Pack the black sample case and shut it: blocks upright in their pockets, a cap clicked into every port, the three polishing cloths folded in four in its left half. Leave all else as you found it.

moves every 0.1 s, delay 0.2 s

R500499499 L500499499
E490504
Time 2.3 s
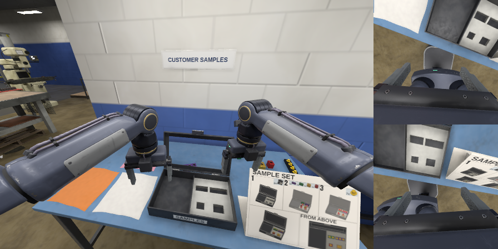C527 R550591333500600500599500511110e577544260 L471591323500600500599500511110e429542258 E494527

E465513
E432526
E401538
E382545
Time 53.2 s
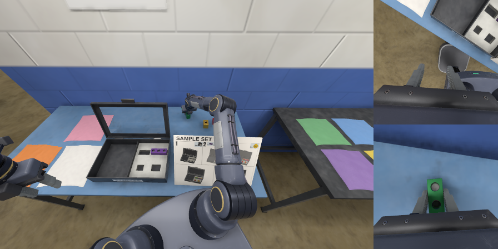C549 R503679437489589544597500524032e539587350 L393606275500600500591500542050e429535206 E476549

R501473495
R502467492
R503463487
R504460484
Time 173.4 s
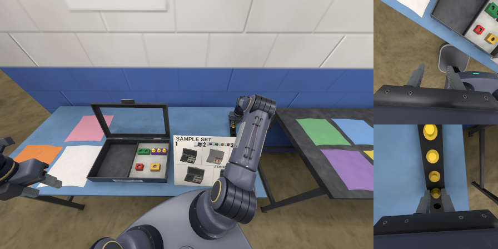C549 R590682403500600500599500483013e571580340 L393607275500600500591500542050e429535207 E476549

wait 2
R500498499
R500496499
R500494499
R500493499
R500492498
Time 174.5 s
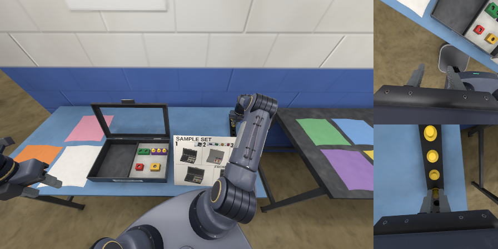C549 R590677403500600500599500483012e571577339 L393607275500600500591500542050e429535207 E476549

R494470498
R490466496
R486463495500499500500
R481460494
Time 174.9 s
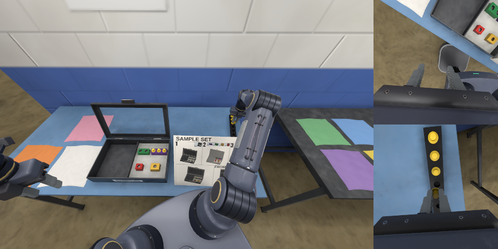C549 R588666403500600500599500483012e569570335 L393607275500600500591500542050e429535207 E476549

R477459493
R474459492
R473459492500499501500
R473460491
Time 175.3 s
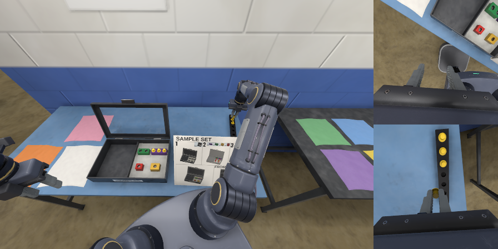C549 R580649401500600501599500484012e565559328 L393607275500600500591500542050e429535207 E476549

R472462490499499500500
R469466488499498500500
R466471486
R464477482500499500500
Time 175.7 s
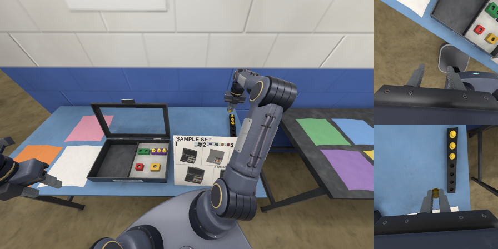C549 R566631396500600500599500486012e560550321 L393607275500600500591500542050e429535207 E476549

R461482480
R458485478500499500500
R458488477e497490484
R457488476500499500500
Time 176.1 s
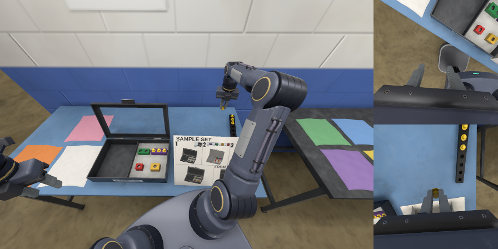C549 R551623390500600500599500487012e557544313 L393607275500600500591500542050e429535207 E476549

R458488476
R457488477500499501500
R457488477499498501500
R458488477
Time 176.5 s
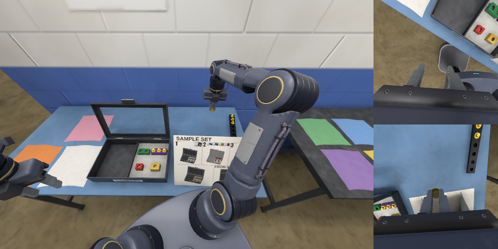C549 R530618379500600501599500489012e555540307 L393607275500600500591500542050e429535207 E476549

R458488477500499500500
R458488477
R459488477500499500500
R458491478
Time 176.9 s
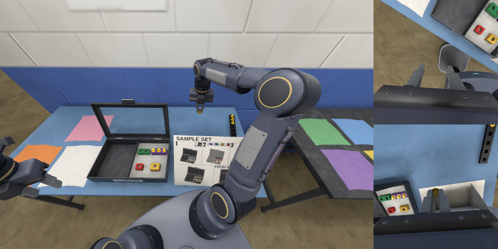C549 R514613370500600500600500491012e552538304 L393607275500600500591500542050e429535207 E476549

R457493479500499501500
R457497482500499501500
R456501484500498500500
R454505486
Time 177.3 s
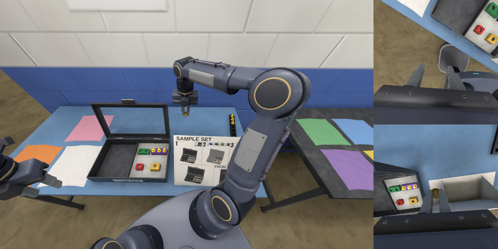C549 R496610362500600501600500492012e547538305 L393607275500600500591500542050e429535207 E476549

R455508488500499501500
R455510488500499501500
R454510488500498501500
R455511489
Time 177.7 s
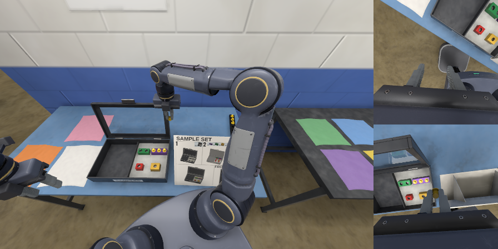C549 R475613356500600500600500494012e535540310 L393607275500600500591500542050e429535207 E476549

R455511489500499500500
R456511489500499500500
R458512489
R463516490501498501500
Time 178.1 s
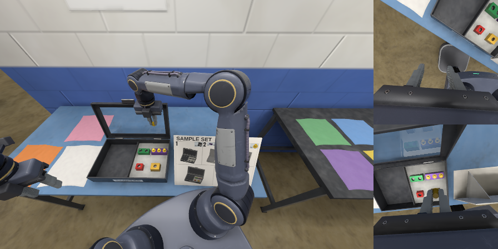C549 R455617351501600500600499496012e520544314 L393607275500600500591500542050e429535207 E476549

R471521493
R481526495
R489530497e488512509
R496534498
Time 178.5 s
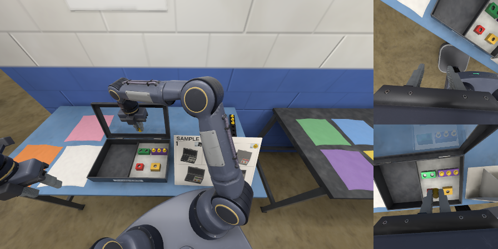C549 R439628348500600500600500498012e509550316 L393607275500600500591500542050e429535207 E476549

R500538498
R502538499
R502536499
R501532499
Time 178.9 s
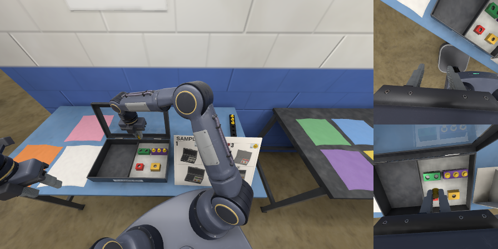C549 R438641347500600501600500498012e505554320 L393607275500600500591500542050e429535207 E476549

R501525499
R501519499
R501511499
R502505499
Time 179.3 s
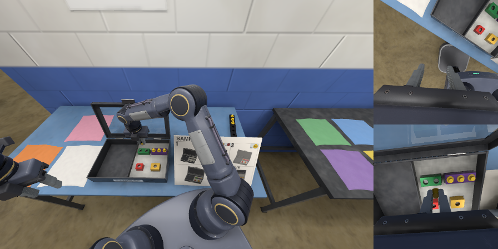C549 R438655347500600501600500498012e502558322 L393607275500600500591500542050e429535207 E476549

hold
hold
hold
hold
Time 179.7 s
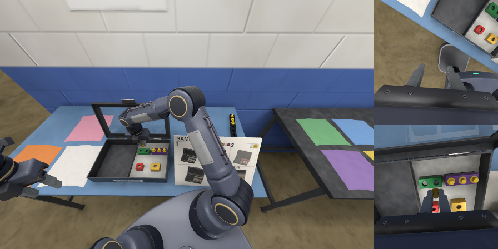C549 R438657347500600501600500498012e502559322 L393607275500600500591500542050e429535207 E476549

hold
R502499500
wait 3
R501502500
R501505500
R502509500
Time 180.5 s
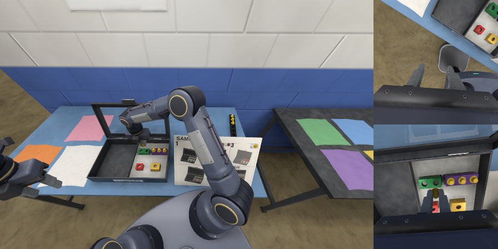C549 R438657347500600501600500498012e502559323 L393607275500600500591500542050e429535207 E476549

R502512499
R501514499
R501515500
R502515500
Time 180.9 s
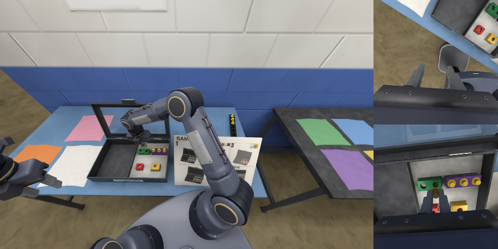C549 R438662347500600501600500498012e500561323 L393607275500600500591500542050e429535207 E476549

R502513500
R501509499
R501506499
hold
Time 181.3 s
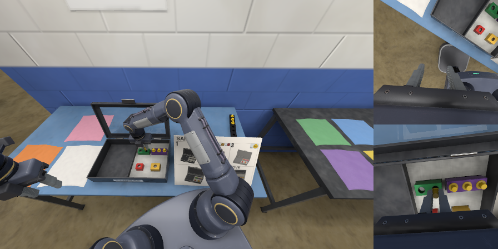C549 R439668347500600501600500498012e498564325 L393607275500600500591500542050e429535207 E476549

hold
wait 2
R500500499
R500501499
R501502499
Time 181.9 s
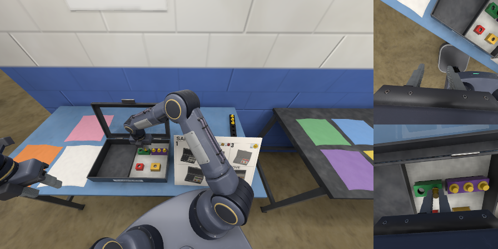C549 R438669347500600501600500498012e498564325 L393607275500600500591500542050e429535207 E476549

R501503500
R501503500
R501503500
R501502499
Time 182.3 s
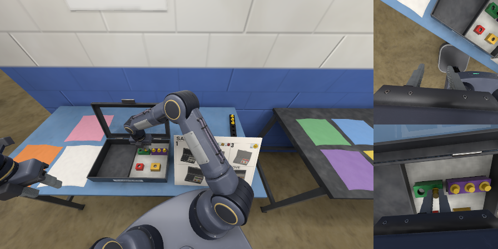C549 R438670347500600501600500498012e497565325 L393607275500600500591500542050e429535207 E476549

R501502499
R501502499
R501503500
R501503500
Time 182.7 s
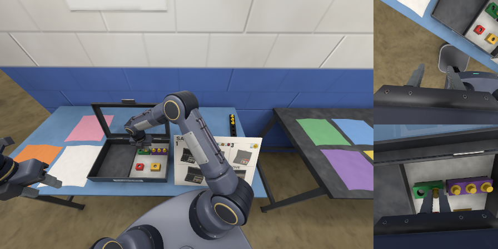C549 R438672347500600501600500498012e497565325 L393607275500600500591500542050e429535207 E476549

R501503500
R501503500
R501504500
R501506500
R501507500
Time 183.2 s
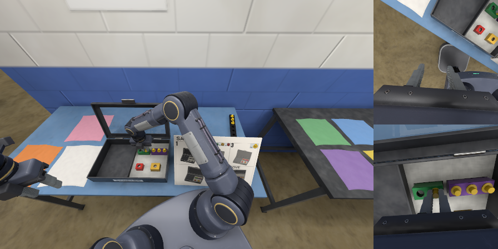C549 R438673347500600501600500498012e496566326 L393607275500600500591500542050e429535207 E476549

R501508500
R501509500
R501510500
R501512500
R500500500
R501500500
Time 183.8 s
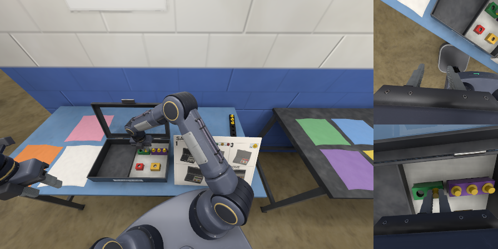C549 R438673348500600501600500498012e496566326 L393607276500600500591500542050e429535208 E476549

hold
hold
hold
hold
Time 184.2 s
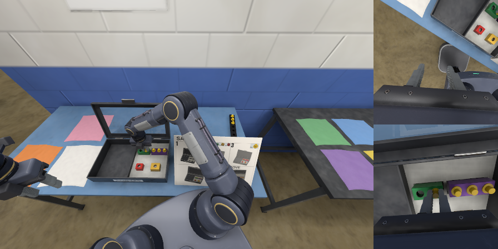C549 R438673347500600501600500498012e496566325 L393607275500600500591500542050e429535207 E476549

hold
R502499499
R502498499
hold
R501497499
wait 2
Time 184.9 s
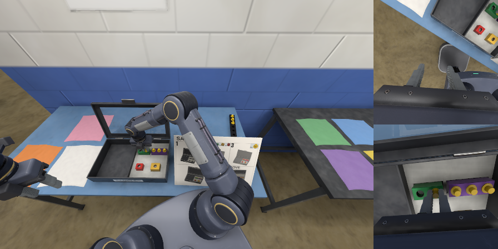C549 R438673347500600501600500498012e497566325 L393607275500600500591500542050e429535207 E476549

hold
R501499500500500500510
R501499500500500500508
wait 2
R501497499
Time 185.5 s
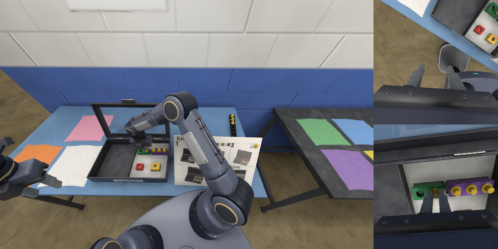C549 R438672347500600501600500498022e496566325 L393607275500600500591500542050e429535207 E476549

R501494499
R501489499
R501484499500500500508
R501477500
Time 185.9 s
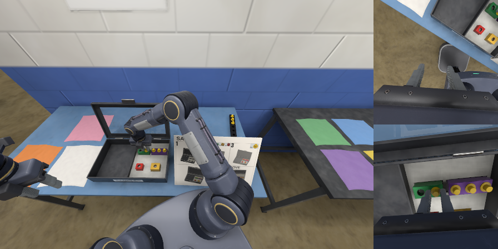C549 R438670347500600501600500498020e497564325 L393607275500600500591500542050e429535207 E476549

R501470500
R502464500
R501459499
R501454499
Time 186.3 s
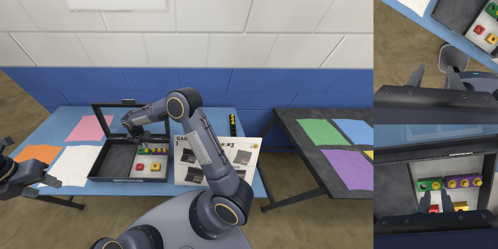C549 R438658347500600501600500498028e501559322 L393607275500600500591500542050e429535207 E476549

R501450500
R503450501
R505453502
R510458503
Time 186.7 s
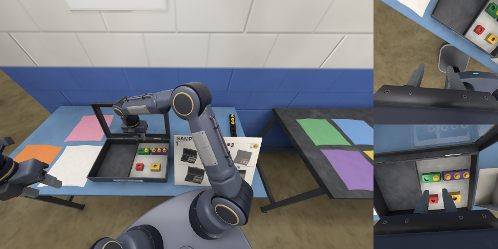C549 R439637347500600501600500498028e506552318 L393607275500600500591500542050e429535207 E476549

R518464504
R528472506500501500500
R537478508e532488498
R543484509500501500500
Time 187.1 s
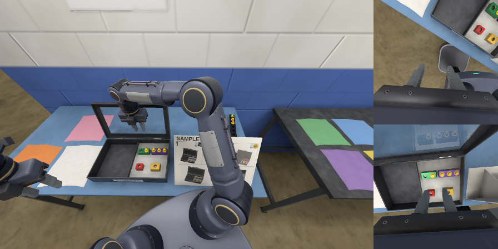C549 R446621350500600501600500497028e514546315 L393607275500600500591500542050e429535207 E476549

R547487510500502500500
R549488510
R549488509499501500500
R547489509499502500500
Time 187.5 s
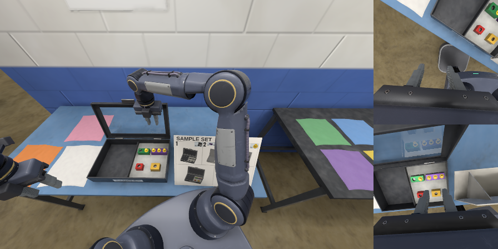C549 R465615354500600501600500495028e530541312 L393607275500600500591500542050e429535207 E476549

R547489510
R547490511500501499500
R547492512500501499500
R546496515500502500500
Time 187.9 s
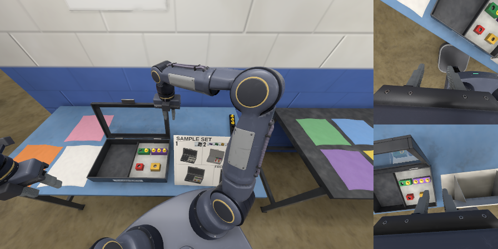C549 R485611359500600500600500493028e543538307 L393607275500600500591500542050e429535207 E476549

R546500518
R544505521
R543509523500501499500
R542510523
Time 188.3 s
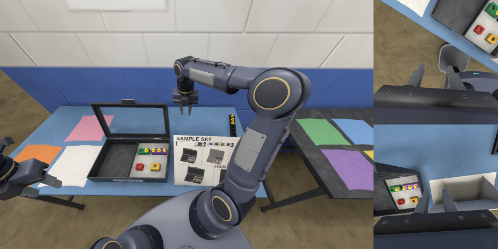C549 R507611368499600500600501491028e550538304 L393607275500600500591500542050e429535207 E476549

R542510523501501500500
R543510524501502500500
R542510524
R541510524500501500500
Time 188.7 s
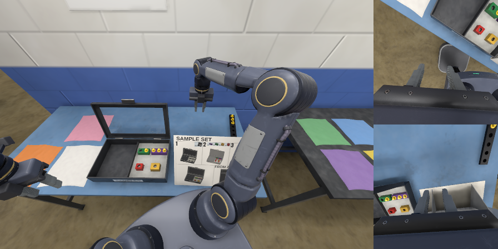C549 R523615377500600500599500489028e553539307 L393607275500600500591500542050e429535207 E476549

R542510524
R542510524500501499500
R542510524
R543511524501502500500
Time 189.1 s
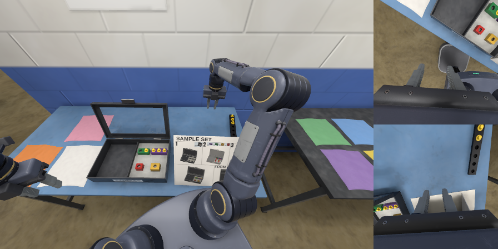C549 R541620388500600500599500488028e555543313 L393607275500600500591500542050e429535207 E476549

R542512523
R539514521
R539517521500501499500
R536522518 L500500499
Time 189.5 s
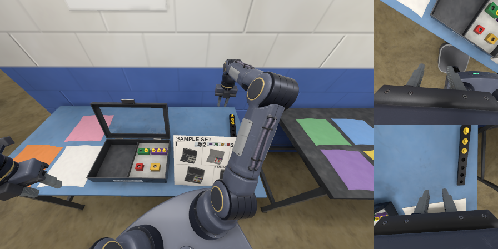C549 R559626399500600500599500487028e558550322 L393607275500600500591500542050e429535207 E476549

R534527515501501500500
R532531513501501500500
R531535512
R530537512500501500500
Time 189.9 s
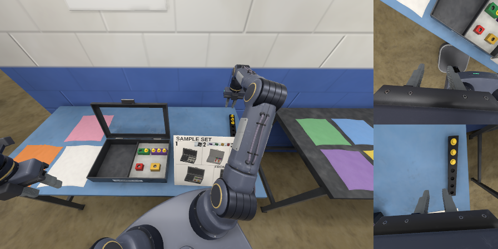C549 R576639407500600500599500485028e562560331 L393607275500600500591500542050e429535207 E476549

R529537511
R526536509501501500500
R522536507
R517535505
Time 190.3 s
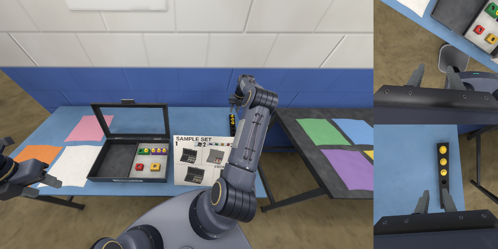C549 R588656411499600500599501484028e567573338 L393607275500600500591500542050e429535207 E476549

R511533503
R506527501
R503521499
R501515499
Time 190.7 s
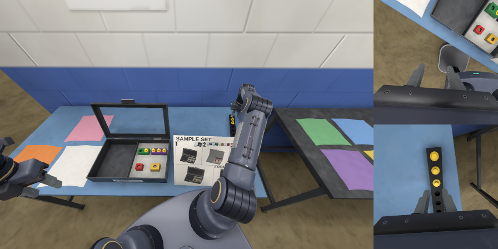C549 R592668413499600500599501484028e570583342 L393607275500600500591500542050e429535207 E476549

R500510499
R500504499
hold
hold
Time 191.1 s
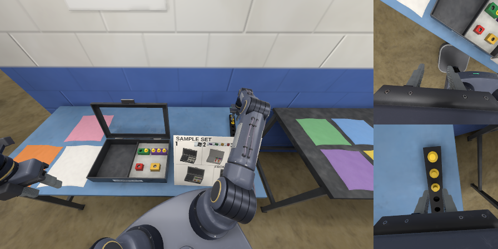C549 R592673413500600500599500484028e570586343 L393607275500600500591500542050e429535207 E476549

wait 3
R499499498
hold
R499498499
hold
hold
